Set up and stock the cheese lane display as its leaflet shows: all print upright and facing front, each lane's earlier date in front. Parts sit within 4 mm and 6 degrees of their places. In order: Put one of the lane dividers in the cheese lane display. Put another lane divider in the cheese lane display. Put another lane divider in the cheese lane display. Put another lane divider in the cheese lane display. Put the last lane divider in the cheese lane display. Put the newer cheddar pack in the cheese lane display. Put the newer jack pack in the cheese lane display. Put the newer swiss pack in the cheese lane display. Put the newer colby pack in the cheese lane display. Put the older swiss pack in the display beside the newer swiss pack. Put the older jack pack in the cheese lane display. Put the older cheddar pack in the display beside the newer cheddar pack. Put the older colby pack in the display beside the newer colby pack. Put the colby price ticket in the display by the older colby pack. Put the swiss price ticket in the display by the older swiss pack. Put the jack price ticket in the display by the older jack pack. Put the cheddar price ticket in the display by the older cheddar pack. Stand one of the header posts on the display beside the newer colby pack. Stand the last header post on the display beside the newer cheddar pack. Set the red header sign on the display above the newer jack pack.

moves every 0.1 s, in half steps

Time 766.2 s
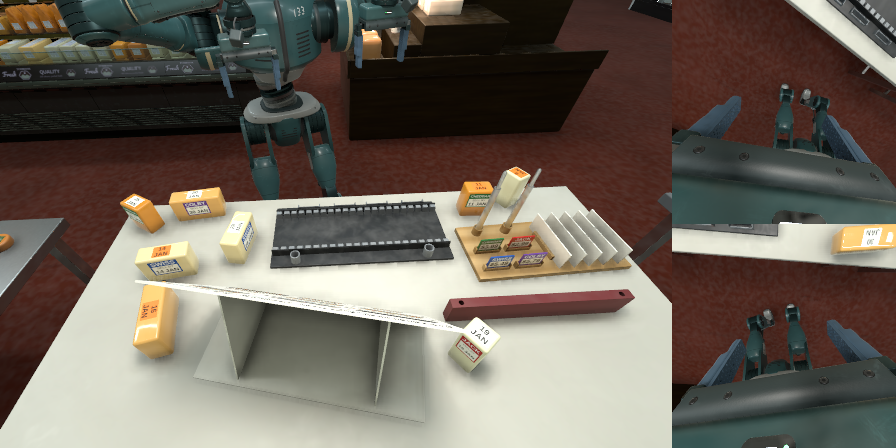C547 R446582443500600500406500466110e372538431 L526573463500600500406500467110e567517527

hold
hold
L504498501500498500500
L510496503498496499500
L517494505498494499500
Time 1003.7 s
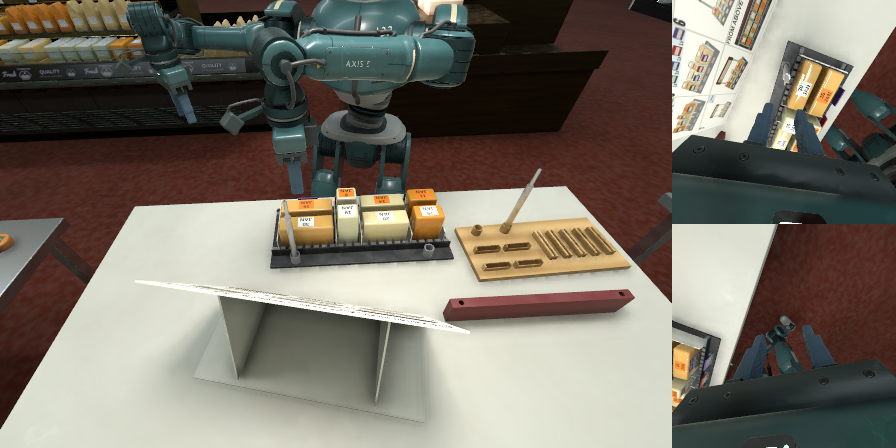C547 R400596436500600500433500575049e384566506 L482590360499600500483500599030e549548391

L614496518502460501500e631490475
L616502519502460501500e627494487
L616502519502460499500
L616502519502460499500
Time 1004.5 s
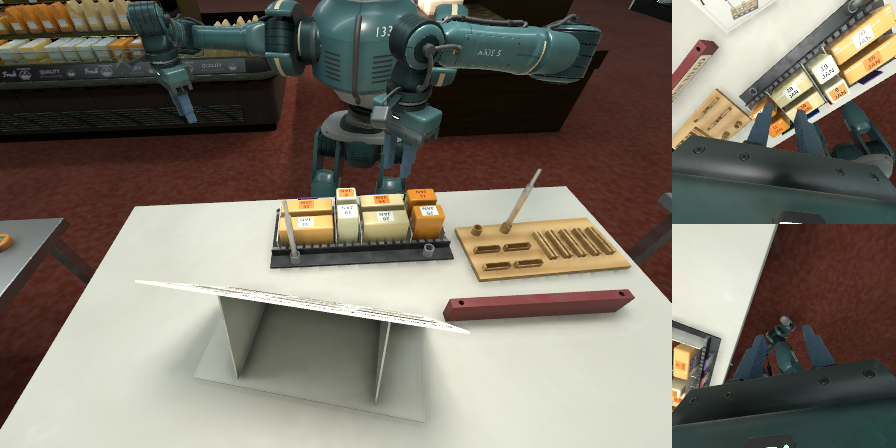C547 R400595436500600500433500575049e384566506 L529589368499600500432500573030e599547393

L614500518502458499500
L614500518501460498500
L614500518500460500500
L614500518500460500500
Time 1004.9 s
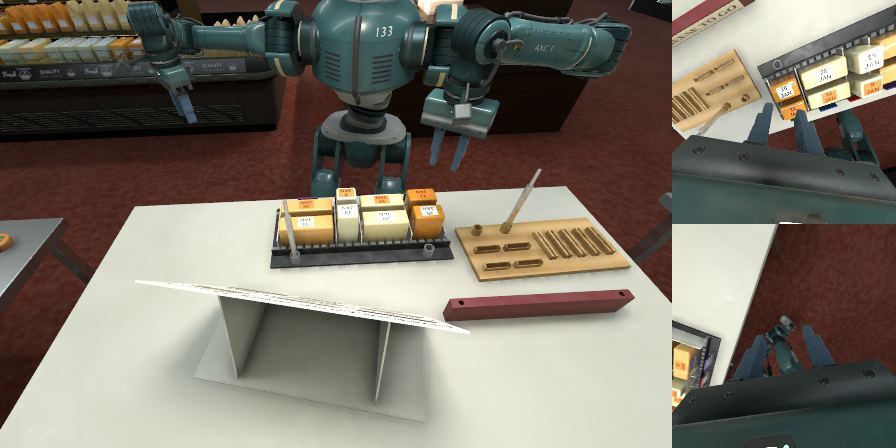C547 R400595436500600500433500575049e384566506 L553589371499600500413500550030e620550403

L614500518502460499500
L614500516502460499500e573516575
L614500516500460500500
L614500518500460500500
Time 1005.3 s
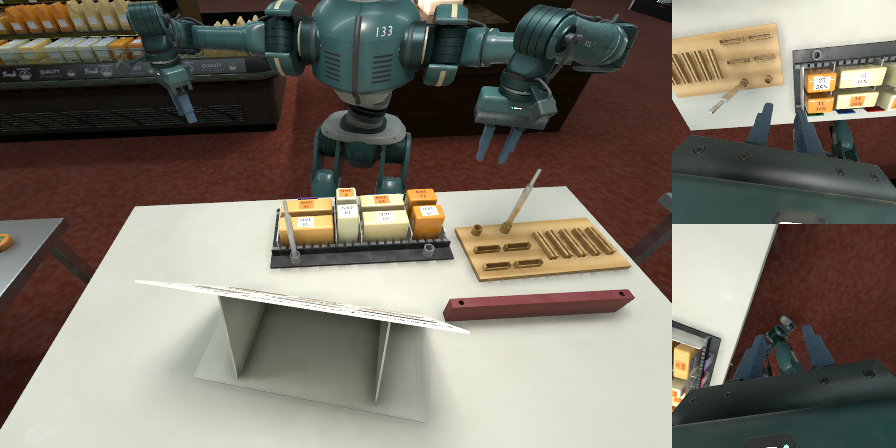C547 R400595436500600500433500575049e384566506 L577589375499600500403499523030e635554419

L612504517501460498500
L608508516501462498500
L594516514501468498500
L564524511501478498500
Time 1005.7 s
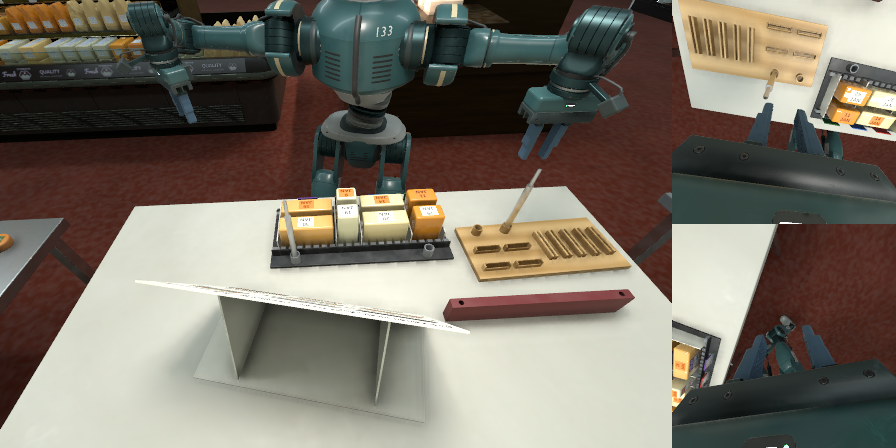C547 R400595436500600500433500575049e384566506 L599591379499600500400499496030e644560434

L530524505501488498500
L508514500
L502506499500500500500
hold
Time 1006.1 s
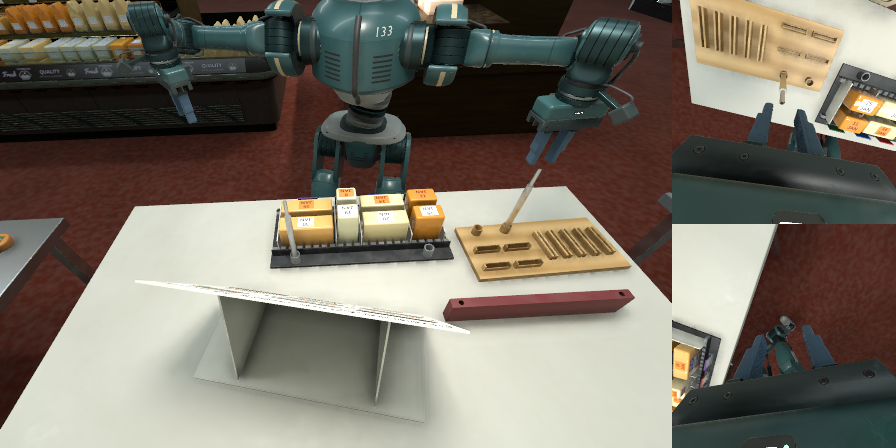C547 R400596436500600500433500575049e384566506 L603594380500600500400500491030e645562438

L500500500
L501502498
L505512491
L506526487
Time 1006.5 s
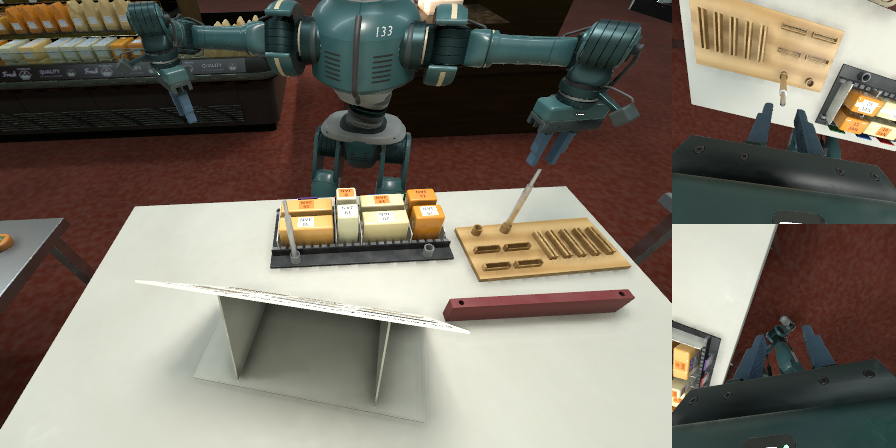C547 R400595436500600500433500575049e384566506 L604595379500600500400500491030e645562438

L505544491
L501556498
L500560500498502501500
L499560502
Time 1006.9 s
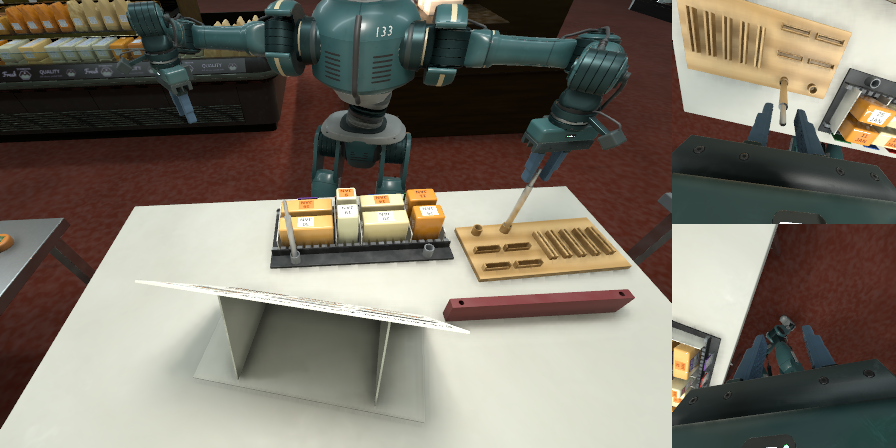C547 R400595436500600500433500575049e384566506 L604606378500600500400499491030e646563439

L501556502500500500500
L500548500
L500536500
L500524500
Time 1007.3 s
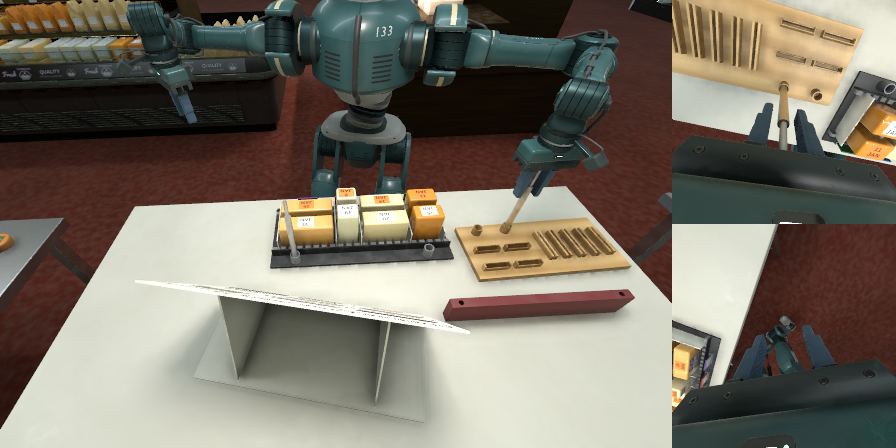C547 R400595436500600500433500575049e384566506 L605616378500600500400500491030e646564440

L500512500
hold
hold
L500500500500500500470
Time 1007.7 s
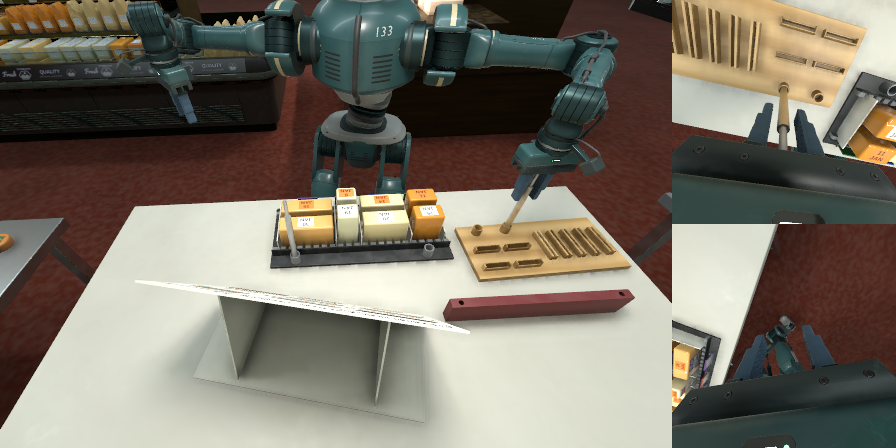C547 R400595436500600500433500575049e384566506 L605618378500600500400500491030e646565440

hold
hold
hold
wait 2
L499498502
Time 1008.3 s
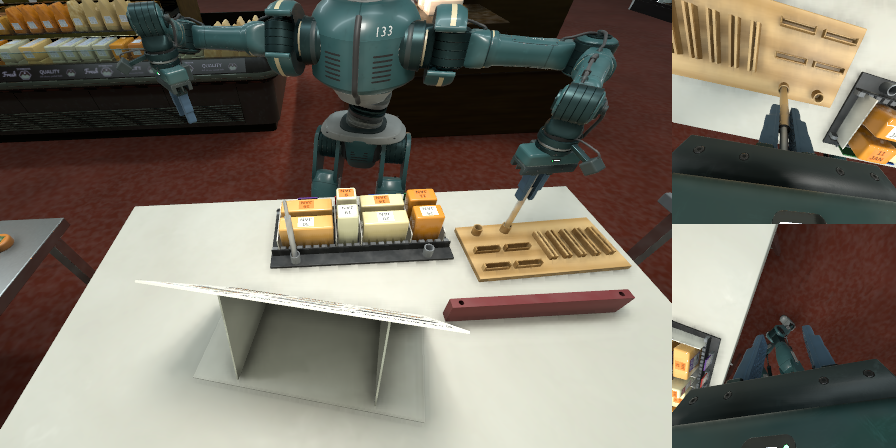C547 R400595436500600500433500575049e384566506 L605618378500600500400500491013e646565440

L500486500
L500472500
L496454499
L490442497
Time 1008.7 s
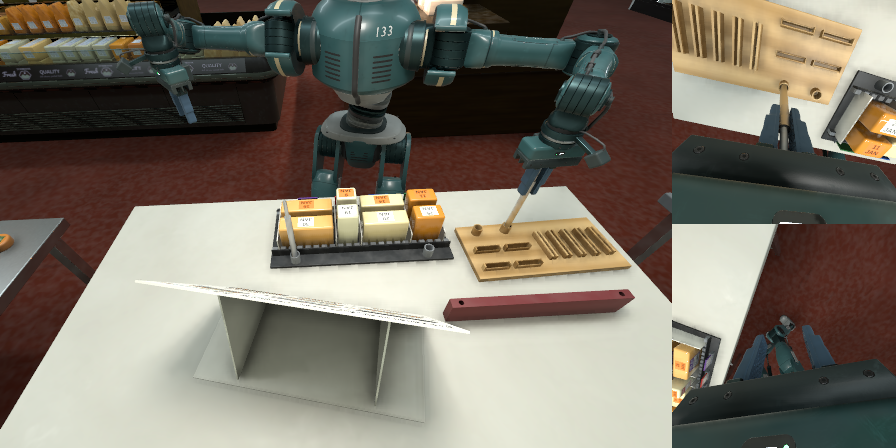C547 R400595436500600500433500575049e384566506 L604612378500600500400499491013e646564440

L464442489
L431450479500502500500e474476442
L406464471
L397478468
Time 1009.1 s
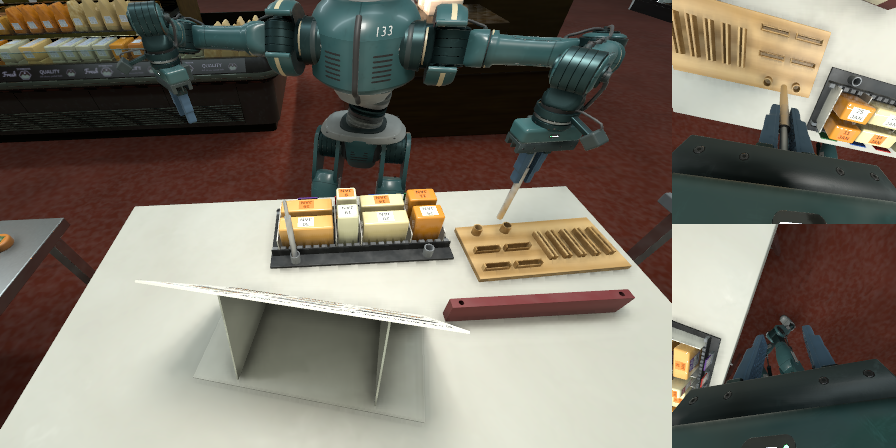C547 R400595436500600500433500575049e384566506 L592602374500600500400500492013e641560429

L394488470500502500500
L394488472
L394492470500502500500
L396496470e428476428
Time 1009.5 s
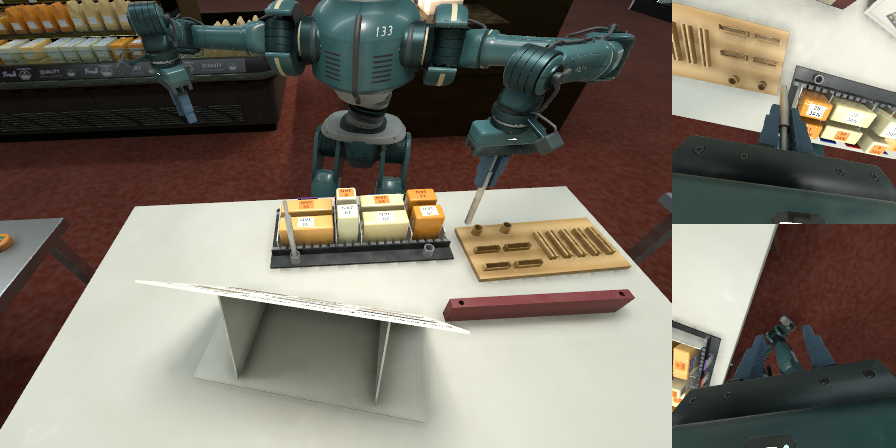C547 R400595436500600500433500575049e384566506 L570600368500600500400500494013e629555411

L402514472500502500500e429484437
L413534476498502501500e440496450
L442544484
L473540492
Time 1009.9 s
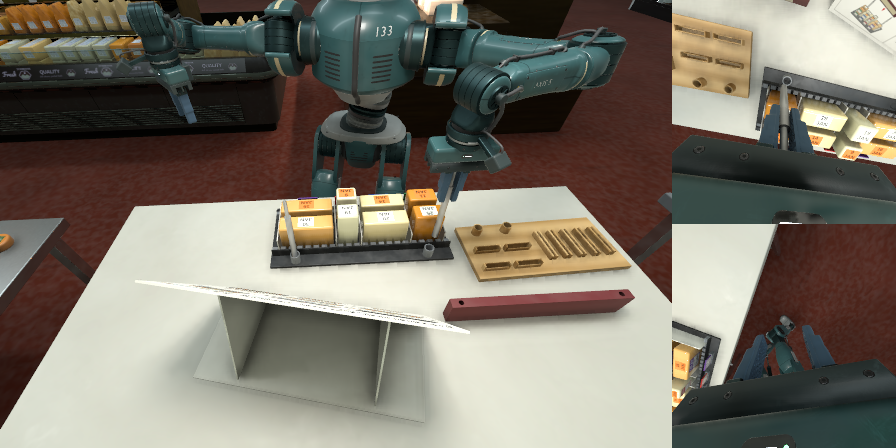C547 R400596436500600500433500575049e384566506 L552605362500600500400500495013e617554400

L494526498500500500500
hold
hold
hold
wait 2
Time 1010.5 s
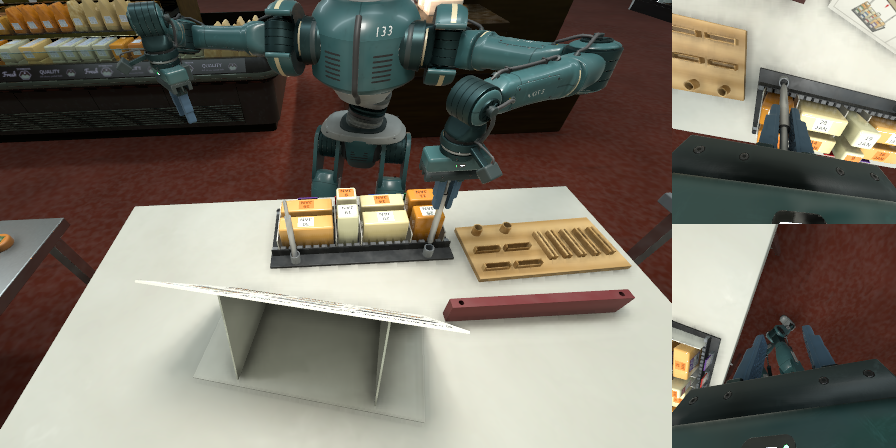C547 R400595436500600500433500575049e384566506 L551608362500600500400500495013e616555400

hold
L502500499
hold
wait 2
L499506498500502500500
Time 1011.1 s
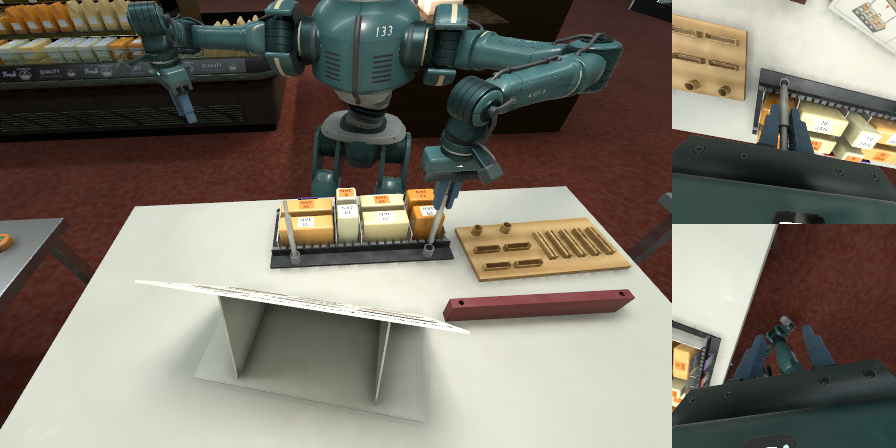C547 R400595436500600500433500575049e384566506 L552608362500600500400500495013e616555400

L500516494501502502500
L500524494
L501528498
L500528500
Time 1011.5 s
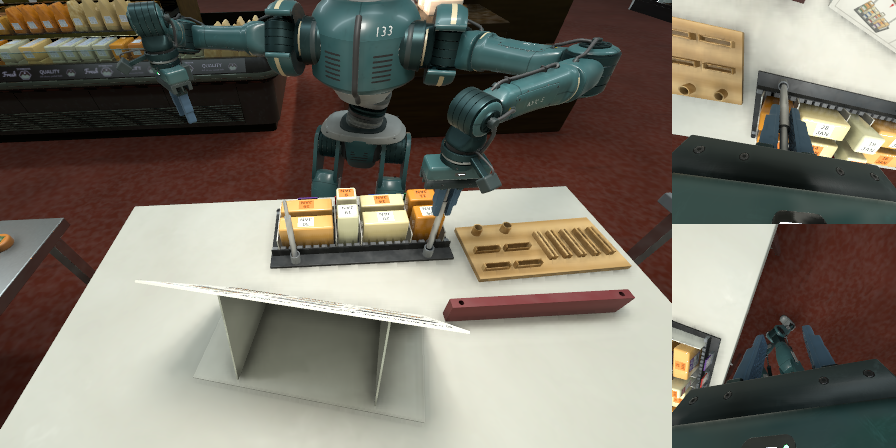C547 R400595436500600500433500575049e384566506 L551613361499600501400499495013e616557400

L499526502
L499524502
L499520502
hold
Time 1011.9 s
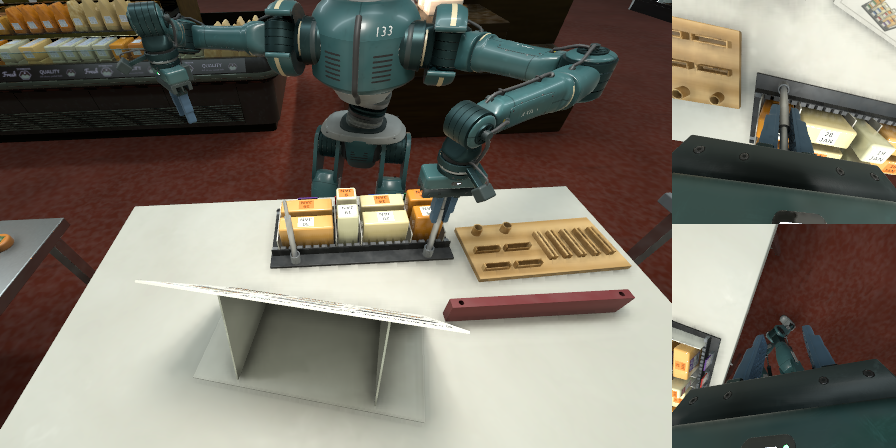C547 R400595436500600500433500575049e384566506 L552618361499600500400499495013e616559399

hold
hold
L500500500502500501517
hold
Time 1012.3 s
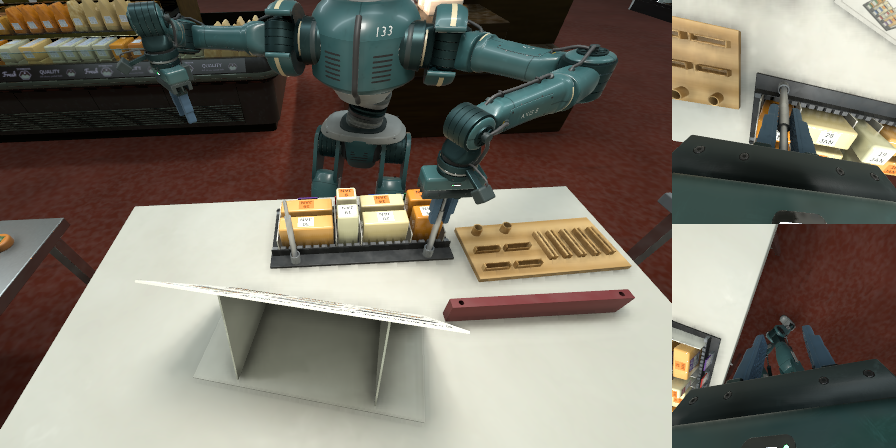C547 R400595436500600500433500575049e384566506 L552618361499600501400499495021e616560399

L500500500500500500500
hold
L500492500
L500476500
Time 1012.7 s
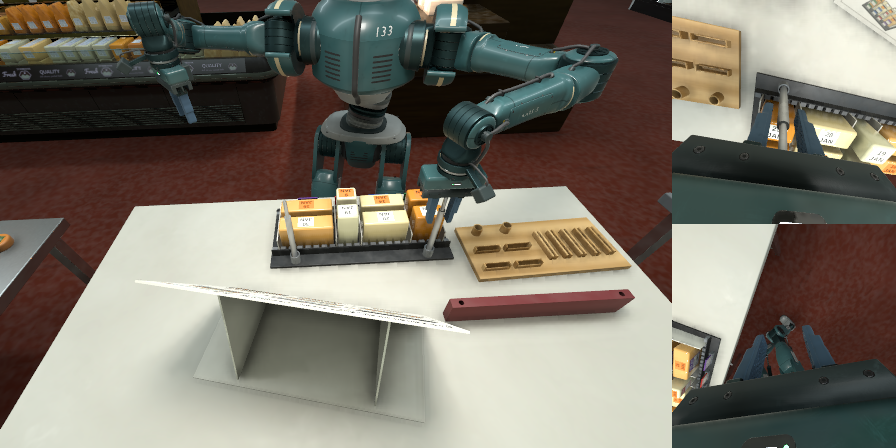C547 R400595436500600500433500575049e384566506 L552617361499600500400499496030e616559399

L500458500
L500444500
L500436500
L498434499e494470500
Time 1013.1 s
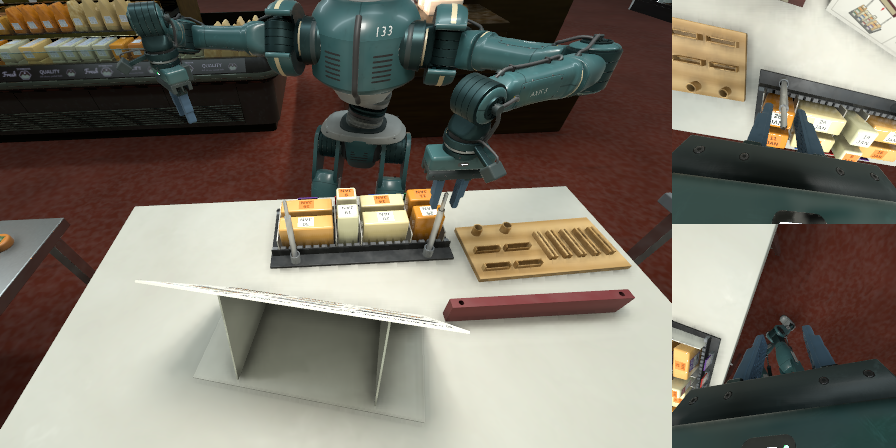C547 R400595436500600500433500575049e384566506 L552605361499600500400499496030e616556400

L501436498e495466503
L503436497500502500500e495470503
L525452487500516500500
L559482470500538500500
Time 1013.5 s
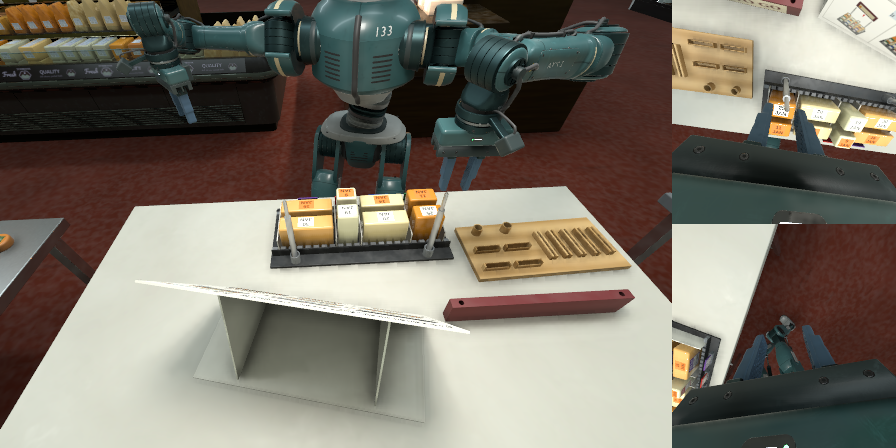C547 R400596436500600500433500575049e384566506 L555594359499600500400499504030e616550401

L587512455500554500500
L595532450502560499500
L595540450501560498500
L594542451500562500500
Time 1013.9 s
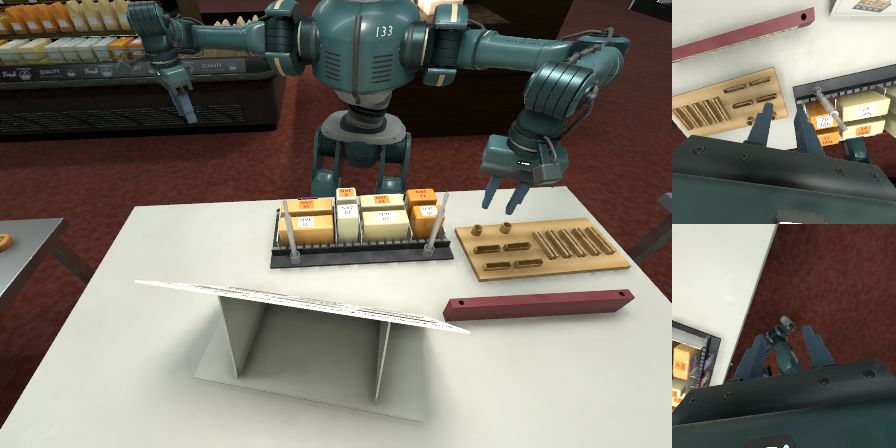C547 R400596436500600500433500575049e384566506 L575600349499600501410499544030e622555405

L594542451500562500500
L595542450500562500500e510512507
L595540450498562499500e508508507
L594540451498562499500
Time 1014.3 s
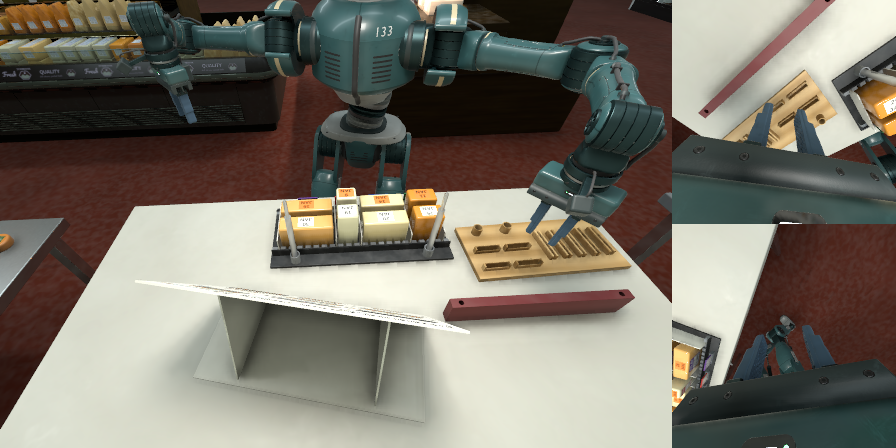C547 R400595436500600500433500575049e384566506 L592608340499600501434499575030e625558407

L594542451499562498500
L593542449501562498500
L590542450501560498500
L585548455498558499500
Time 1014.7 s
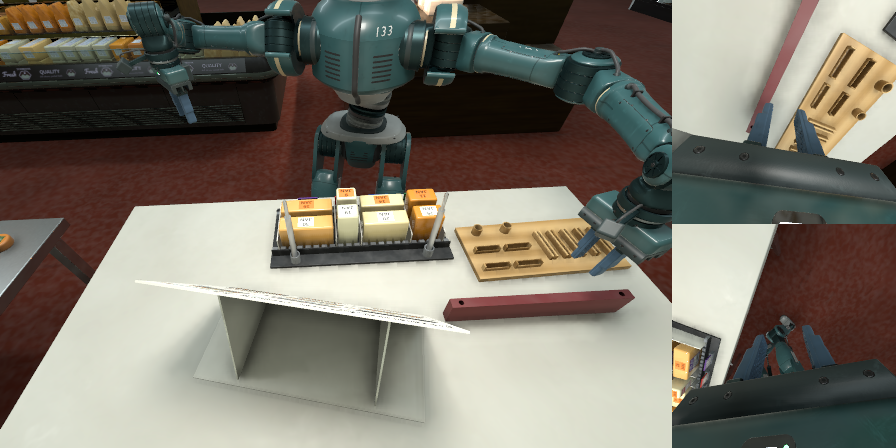C547 R400596436500600500433500575049e384566506 L614618329500600501477499597030e622562404

L567548464498546499500
L541542477498528499500
L514528488498514499500
L502514494
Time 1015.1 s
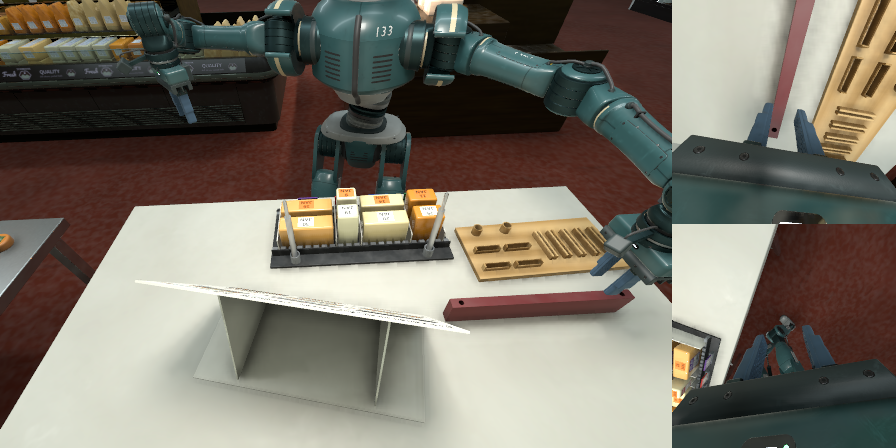C547 R400595436500600500433500575049e384566506 L622626325499600500495500600030e617566400

hold
hold
hold
L500498500
hold
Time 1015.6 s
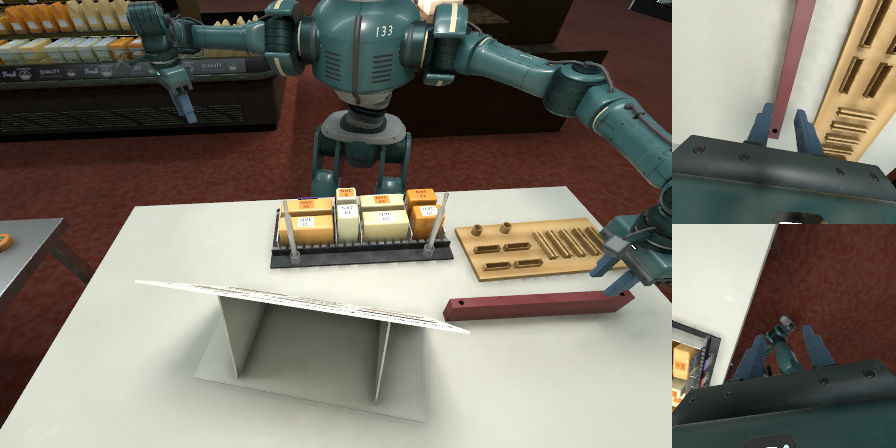C547 R400595436500600500433500575049e384566506 L622626325500600500495500600030e617567400

hold
hold
L484502499500500500504
L465506498
L443512495e492498493
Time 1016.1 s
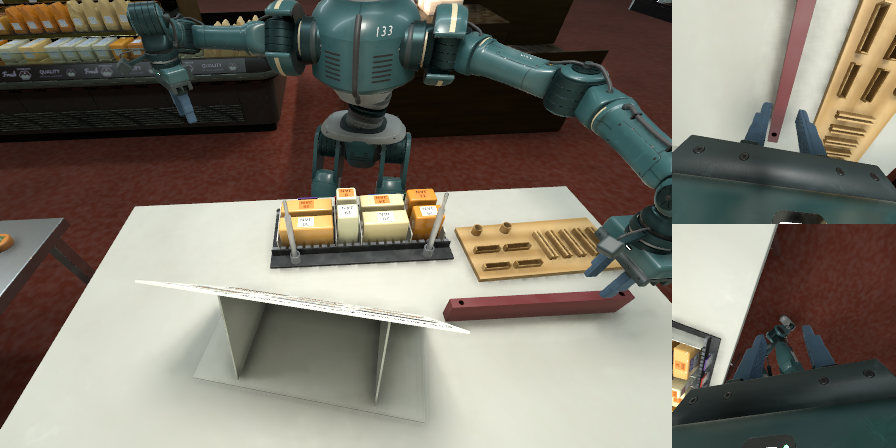C547 R400595436500600500433500575049e384566506 L619626325500600500495500600034e617567400

L426514494e485496487
L414514495
L416518495
L439532496
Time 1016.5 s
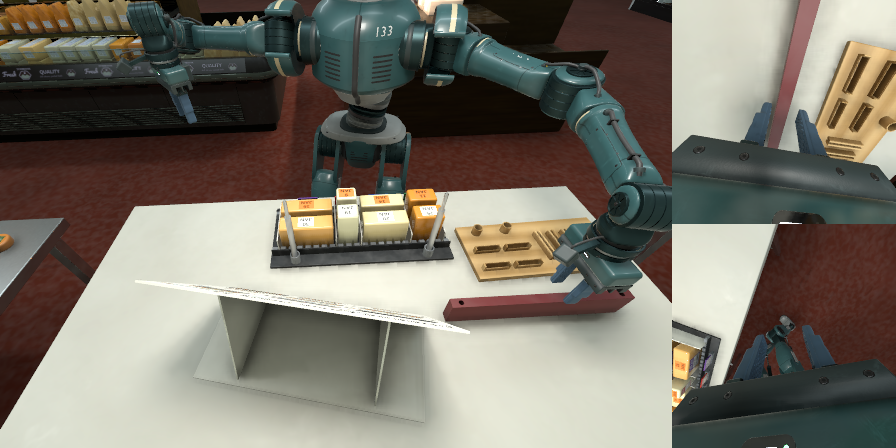C547 R400596436500600500433500575049e384566506 L602630323500600500495500600034e613567397

L461544497
L482552499
L494554500
L500546500
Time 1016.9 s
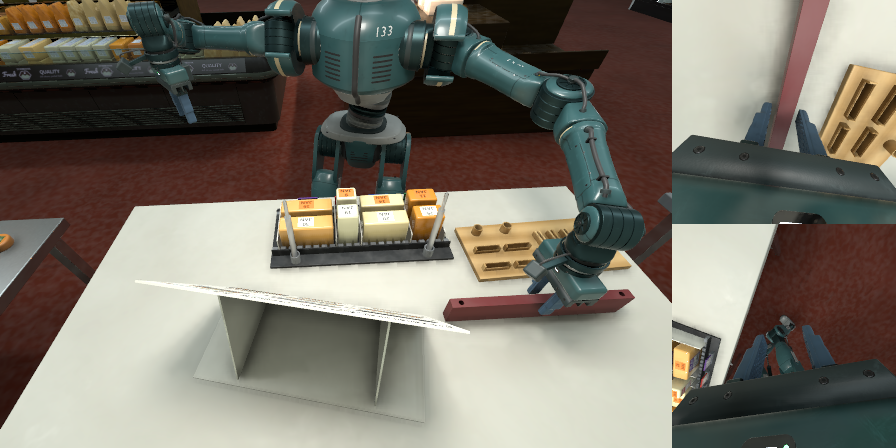C547 R400595436500600500433500575049e384566506 L597640323500600500495500600034e610572396

L500532500
L500518500
hold
hold
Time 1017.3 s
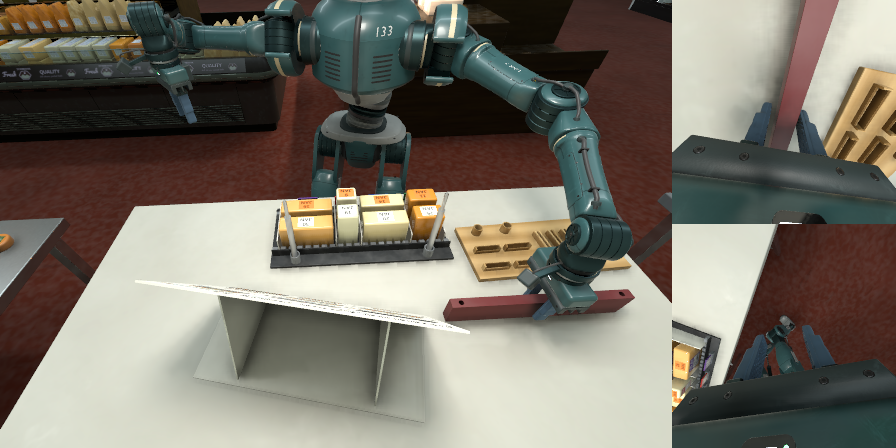C547 R400595436500600500433500575049e384566506 L597644323500600500495500600034e609574395

hold
L502498501500500500494
hold
L500500500500500500494
L500500500500500500494
